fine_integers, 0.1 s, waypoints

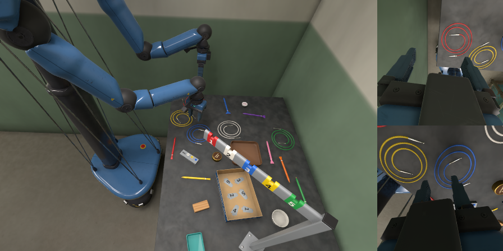R 506 25 109, 0 0 -100, 93 -38 0, 44. L 506 307 203, 0 0 -100, 0 -100 0, 94. Base. Camera 533 -641 913, -5 60 -80, 99 12 3
50563,2509,10943,26055,17549,63,4413,50583,30715,20266,-31405,0,-5,9400,0,0,0

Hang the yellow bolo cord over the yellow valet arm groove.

50654,2587,10945,26051,17547,42,4413,50675,30810,20164,-31416,-1,5,9400,-11,51,4
